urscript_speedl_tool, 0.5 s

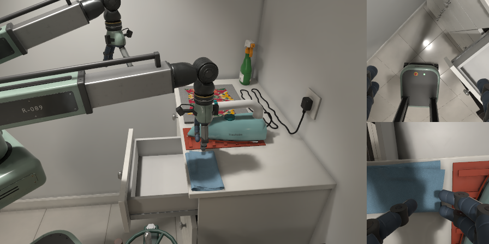R 59 528 704, 0 100 -3, -9 3 100, 28, tips 0 -23 145, 12 22 146, -12 22 146. L -257 393 1021, 0 100 0, 77 0 -64, 126, tips 0 75 145, 12 -74 147, -12 -74 147. Camera 1546, 0 54 84, 100 0 0

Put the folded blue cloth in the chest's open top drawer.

speedl(in_tool([0.000, 0.010, 0.074, 0.00, 0.00, 0.00]), a=5) # right
rq_move(166) # right
set_thumb([0.000, -0.016, 0.000]) # right
set_index([0.000, 0.016, 0.000]) # right
set_middle([0.000, 0.016, 0.000]) # right
speedl(in_tool([0.000, 0.000, 0.000, 0.00, 0.00, 0.00]), a=5) # left
rq_move(0) # left
set_thumb([0.000, 0.000, 0.000]) # left
set_index([0.000, 0.000, 0.000]) # left
set_middle([0.000, 0.000, 0.000]) # left
